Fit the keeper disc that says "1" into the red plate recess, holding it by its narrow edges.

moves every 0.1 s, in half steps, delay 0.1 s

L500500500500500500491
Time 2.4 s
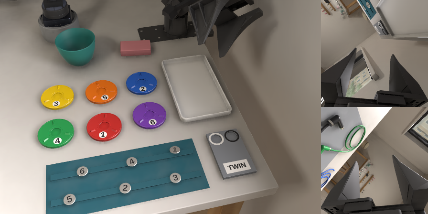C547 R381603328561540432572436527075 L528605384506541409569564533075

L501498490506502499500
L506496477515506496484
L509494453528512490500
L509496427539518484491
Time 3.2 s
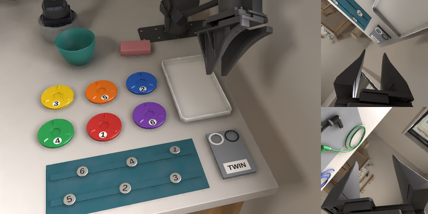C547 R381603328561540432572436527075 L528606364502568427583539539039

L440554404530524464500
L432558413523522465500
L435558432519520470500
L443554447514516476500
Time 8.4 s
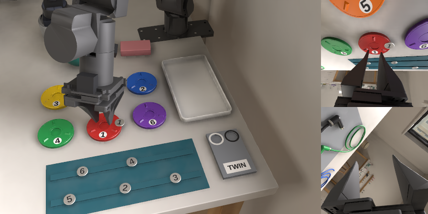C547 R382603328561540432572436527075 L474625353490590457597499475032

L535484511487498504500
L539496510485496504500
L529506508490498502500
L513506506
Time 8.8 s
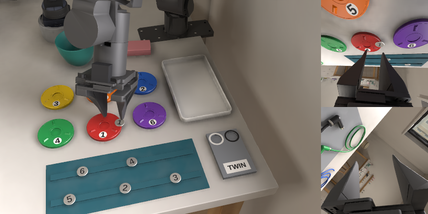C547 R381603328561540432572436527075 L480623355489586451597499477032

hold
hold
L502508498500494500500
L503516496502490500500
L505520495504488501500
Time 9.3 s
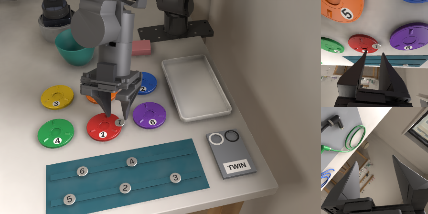C547 R381603328561540432572436527075 L480624355489586450597499477032

L502520498504490501500
L502514498
L503510496
L502506498500498498500
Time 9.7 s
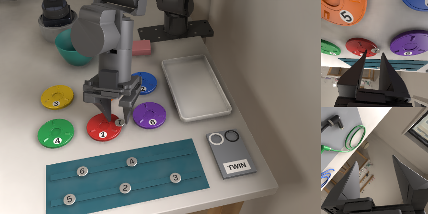C547 R381603328561540432572436527075 L481627355492587451599500483032

L502506500
hold
hold
L502504500502498500497
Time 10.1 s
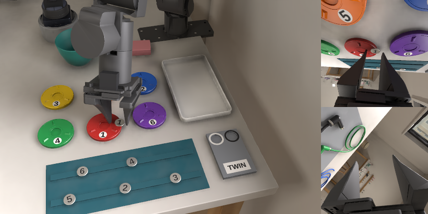C547 R381603328561540432572436527075 L481627355492587451599499484032

L502504500
L500504500500500498497
hold
L504504499502498498497
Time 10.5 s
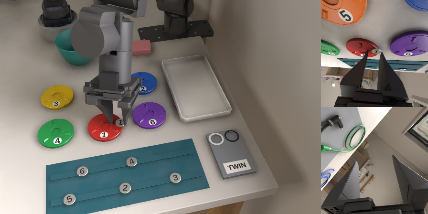C547 R381603328561540432572436527075 L480627355492587451599499484026

hold
L500504502500500500497
L500504502500500500500
L504504501500498500497
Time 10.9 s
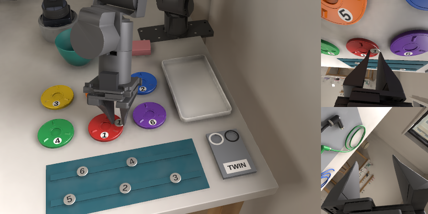C547 R381603328561540432572436527075 L480627354492587451599500484020

hold
L502504502502500498500
L502504502502500498496
L502504502502500498509
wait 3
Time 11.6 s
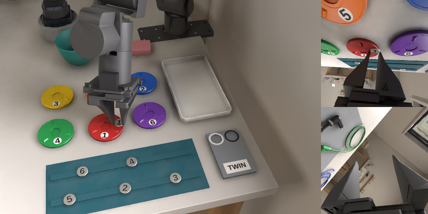C547 R381603328561540432572436527075 L481627354492587451599500484020

hold
L492486499500506500500
L478470497498510500500
L467470491496516501500
L461482488496518501500
L471498492498514500500
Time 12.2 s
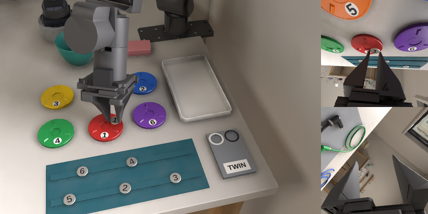C547 R381603328561540432572436527075 L477624354490586451598499479020

L480508497500510500500
L490510500
L494506499500504500500
hold
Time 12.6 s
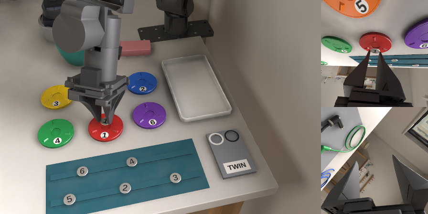C547 R381603328561540432572436527075 L474624353486586451596499472020

hold
L498510500502500500500
L498516498502498498500
L496518499502498498500
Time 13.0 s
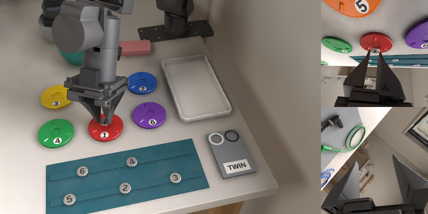C547 R381603328561540432572436527075 L474625352486586451596499472020

L498516498
L498510498
L500508500
L500506502502498498500
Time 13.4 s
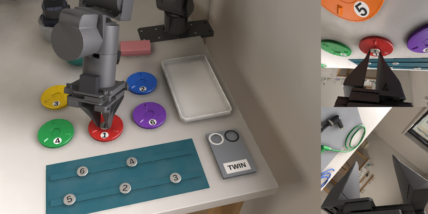C547 R381603328561540432572436527075 L473627352487586451596499473020

hold
hold
L502500500500500498500
L504498501
hold
L500498502
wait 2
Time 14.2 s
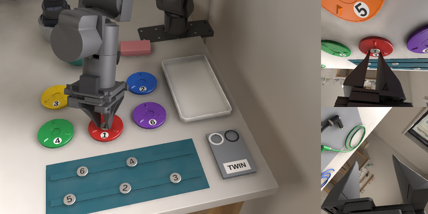C547 R381603328561540432572436527075 L473627352488587451596499473020

hold
L502498500498500498510
L502498500498500498508
hold
L500498502500500500500
L498490502
L495476503
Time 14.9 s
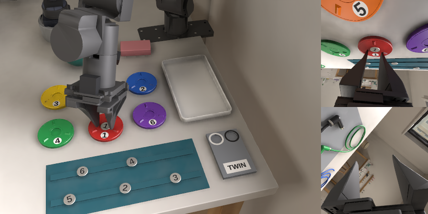C547 R381603328561540432572436527075 L474627352488586451596498474028

L497452508498500502515
L500426514498500502500
L504408525498500502530
L505400533
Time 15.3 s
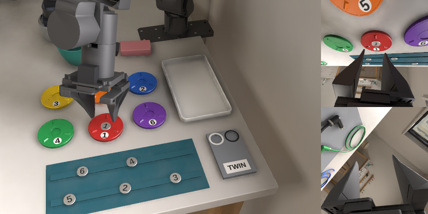C547 R381603328561540432572436527075 L474620354488587451596498474043

L507412535498500500513
L506434529
L505462519
hold
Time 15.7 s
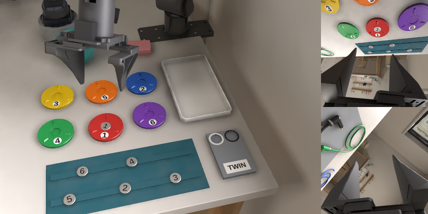C547 R381603328561540432572436527075 L474605359488586451596498473075

L499490504
L498492500
hold
hold
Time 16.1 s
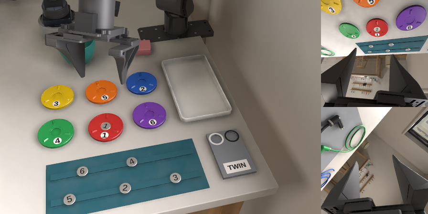C547 R381603328561540432572436527075 L475603361488587451596498473075

hold
hold
hold
hold
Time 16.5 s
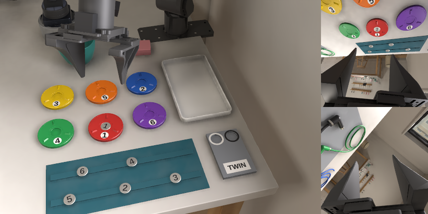C547 R381603328561540432572436527075 L475604361488587451596498473075

hold
hold
hold
hold
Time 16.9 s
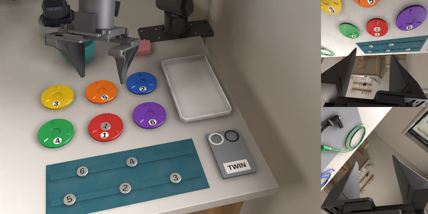C547 R381603328561540432572436527075 L475604361488587451596498473075

done
